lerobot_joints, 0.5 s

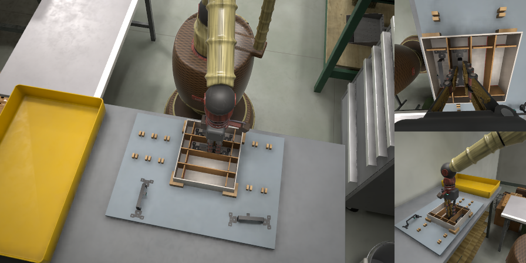R joints -20 8 19 95 0 57 101, 542 190 888, 0 0 -100, 99 17 0, 14. Torso joints 22. Base. Camera 1030 310 1935, -44 -16 -88, -36 93 0
{"j1.pos": -20.2, "j2.pos": 7.9, "j3.pos": 19.1, "j4.pos": 95.4, "j5.pos": 0.2, "j6.pos": 57.1, "j7.pos": 100.5, "grip.pos": 10, "t1.pos": 22.0, "forward.pos": 0.0, "left.pos": 0.0, "turn_left.pos": 0.0}

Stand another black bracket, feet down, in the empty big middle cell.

{"j1.pos": -21.3, "j2.pos": 9.6, "j3.pos": 15.8, "j4.pos": 90.0, "j5.pos": 0.2, "j6.pos": 64.1, "j7.pos": 101.2, "grip.pos": 18, "t1.pos": 22.0, "forward.pos": -0.1, "left.pos": 0.0, "turn_left.pos": 0.0}
